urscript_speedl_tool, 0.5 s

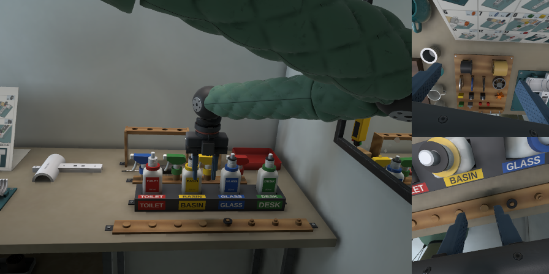R 24 441 873, 0 100 0, 99 0 11, 40. L -959 275 1049, 0 100 0, 100 0 -8, 110. Base. Camera 1383, 2 35 94, 100 -7 0

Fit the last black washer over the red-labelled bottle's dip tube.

speedl(in_tool([-0.082, 0.125, 0.131, 0.00, 0.00, 0.00]), a=5) # right
rq_move(161) # right
speedl(in_tool([0.001, 0.001, 0.000, 0.00, 0.00, 0.00]), a=5) # left
rq_move(0) # left
set_base([0.000, 0.000, 0.000])
